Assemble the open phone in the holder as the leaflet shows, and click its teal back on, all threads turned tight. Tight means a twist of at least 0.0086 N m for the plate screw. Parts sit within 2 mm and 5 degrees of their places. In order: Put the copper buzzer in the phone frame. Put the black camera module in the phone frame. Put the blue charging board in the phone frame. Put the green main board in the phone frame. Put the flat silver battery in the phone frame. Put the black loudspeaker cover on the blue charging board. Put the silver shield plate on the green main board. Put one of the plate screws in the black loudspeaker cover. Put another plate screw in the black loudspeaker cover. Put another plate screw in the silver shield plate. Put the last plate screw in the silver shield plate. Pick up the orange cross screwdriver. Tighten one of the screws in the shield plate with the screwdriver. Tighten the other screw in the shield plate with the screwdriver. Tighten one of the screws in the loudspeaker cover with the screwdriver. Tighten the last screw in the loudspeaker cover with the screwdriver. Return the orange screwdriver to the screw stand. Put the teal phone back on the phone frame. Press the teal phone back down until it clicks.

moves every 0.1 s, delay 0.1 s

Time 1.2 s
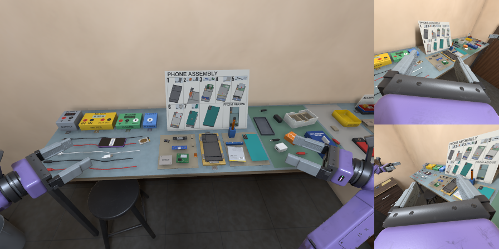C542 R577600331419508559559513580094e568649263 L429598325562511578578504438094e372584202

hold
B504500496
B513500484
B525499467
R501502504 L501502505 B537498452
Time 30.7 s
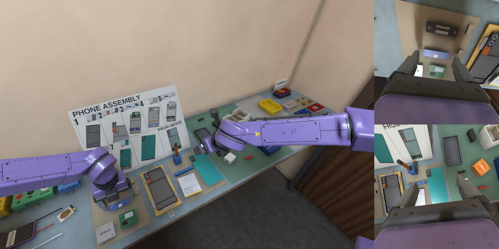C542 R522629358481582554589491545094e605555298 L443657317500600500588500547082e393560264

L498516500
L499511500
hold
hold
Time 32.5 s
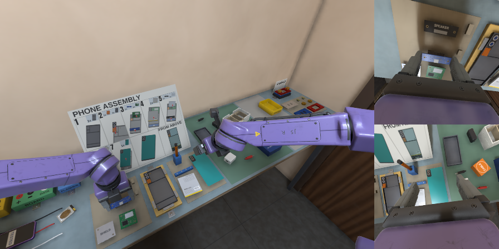C542 R522629358481582554589491545094e606555298 L446657317500600500588500548070e394561266

L561498504
L563500504
L559501504
L553501503
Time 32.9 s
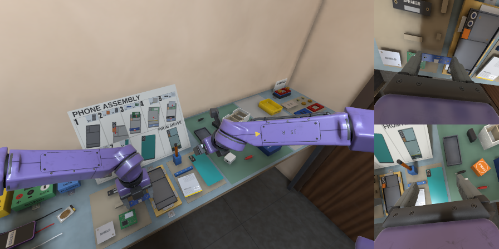C542 R522629357481582554589491545094e605555298 L464655319499600500588501548070e405561274

L544502503
L535504502
L524507501
L514509501
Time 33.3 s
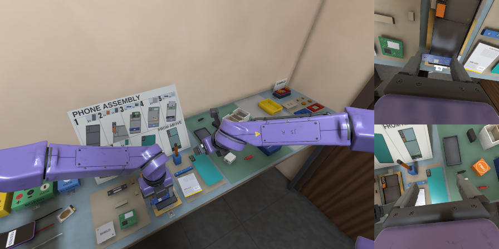C542 R522629358481582554589491545094e605555298 L480656320499600500588501548070e416563281

L507508500
hold
hold
hold
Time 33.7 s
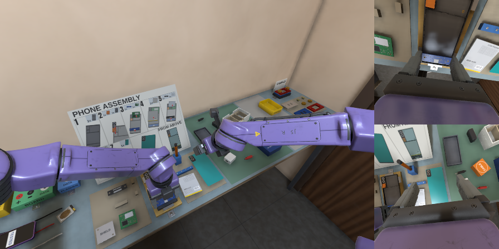C542 R522629358481582554589491545094e605555298 L484659320500600500588501548070e419565282

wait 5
L501500498
L502500496
L503500495
L502500496
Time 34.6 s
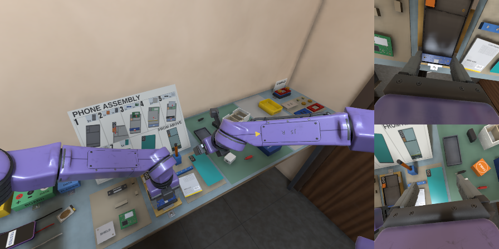C542 R522629358481582554589491545094e605555298 L484659320500600500588500548070e419566282

L501500497
hold
hold
hold
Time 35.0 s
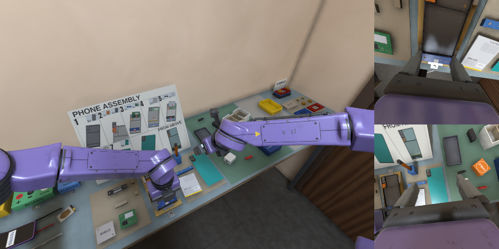C542 R522629358481582554589491545094e605555298 L484659318500600500588500548070e419565282

hold
L501500500
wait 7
L500500500500500500508
hold
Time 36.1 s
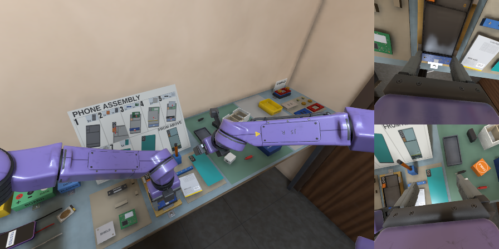C542 R522629358481582554589491545094e605555298 L485659319500600500588500548070e420565282

hold
hold
L499497499
L498492499
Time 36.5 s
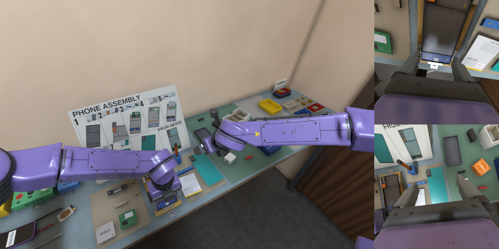C542 R522629358481582554589491545094e605555298 L485659319500600500588500548078e420565282

L492489497
L482490492
L469493487500501500494
L457497482500502500500
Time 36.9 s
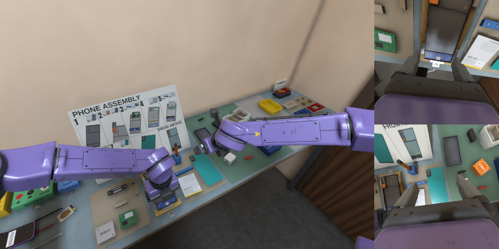C542 R522629358481582554589491545094e605555298 L482656318500600500588500548078e417563281

L449499479500504500496
L447501477500504500500
L450501479500504500500
L457501481
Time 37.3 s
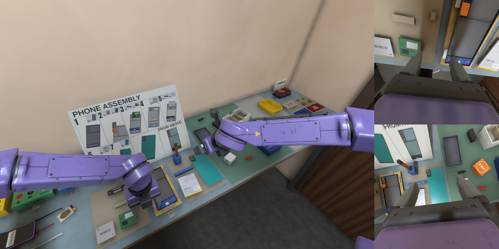C542 R522629358481582554589491545094e606555298 L467656311500600500589500545068e404561273

L466501485499503500497
L475500489
L484500493
hold
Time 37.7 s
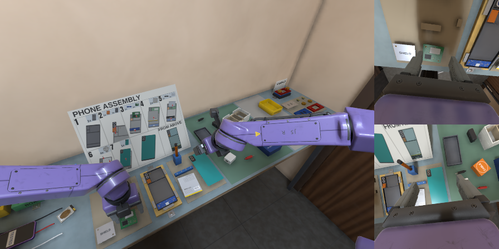C542 R522629358481582554589491545094e606555298 L455656306501600500591499542065e394559265

L497500499
hold
hold
hold
hold
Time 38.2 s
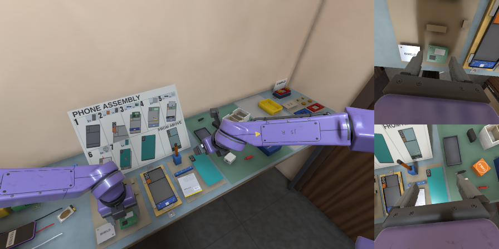C542 R522629358481582554589491545094e605555298 L453656305500600500591500542065e393559263

hold
L501506500
L501512500500499500500
L501516500
L501516500
L501511499
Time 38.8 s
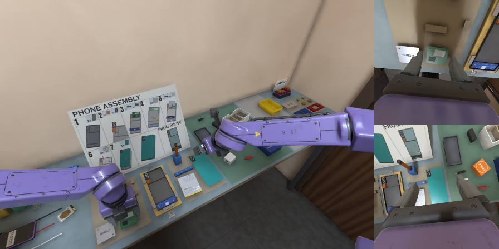C542 R522629358481582554589491545094e605555298 L453659305500600500591500542065e393561265

hold
hold
L500500500501500500493
L500500500
